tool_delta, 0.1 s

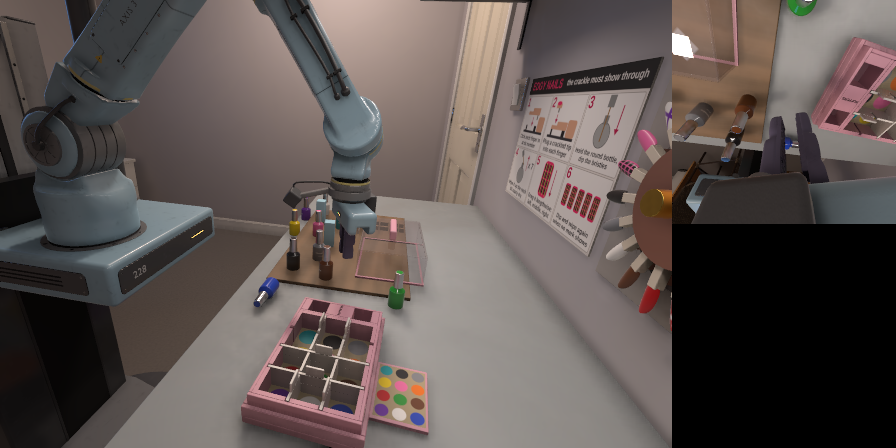R 29 237 510, -1 100 0, 25 0 -97, 12. Base. Camera 342, 2 36 93, 100 -6 0

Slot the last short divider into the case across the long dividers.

R515464500500500483500 B500500500
